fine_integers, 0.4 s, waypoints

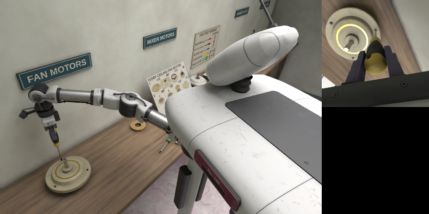R 664 533 227, 0 -1 -100, 99 11 0, 33. Base. Camera -200 433 919, 73 -38 -57, -43 -90 5
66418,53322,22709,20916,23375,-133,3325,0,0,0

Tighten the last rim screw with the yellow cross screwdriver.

66410,53328,23008,21061,23313,-206,2363,0,1,1
